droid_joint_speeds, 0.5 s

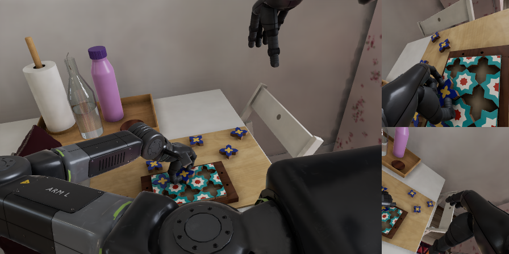R joints 130 14 -77 97 -93 102 -98, 437 22 409, 0 0 -100, 100 0 0, 96, tips 15 -12 123, 21 106 124, 4 106 125, -13 107 122, -28 104 102. L joints 92 61 -104 109 76 -36 8, 489 210 37, 1 -1 -100, -71 70 -1, 17, tips 18 -24 107, 17 -68 108, 6 -45 63, -10 -43 57, -22 -42 52. Torso joints 206. Base. Camera -105 247 621, 82 -9 -57, -15 -99 -6

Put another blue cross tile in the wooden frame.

[0.00, 0.00, 0.00, 0.00, 0.00, 0.00, 0.00, 0.00, 0.000, 0.000, 0.000, 0.000, 0.000, 0.000, 0.000, 0.000, 0.000, 0.000, 0.000, 0.000, 0.000, 0.000, 0.000, -0.01, -0.01, 0.00, -0.01, -0.01, 0.01, 0.00, 0.98, 0.000, 0.000, 0.000, 0.000, 0.000, 0.000, 0.000, 0.000, 0.000, 0.000, 0.000, 0.000, 0.000, 0.000, 0.000, 0.000, 0.000, 0.000, 0.000]
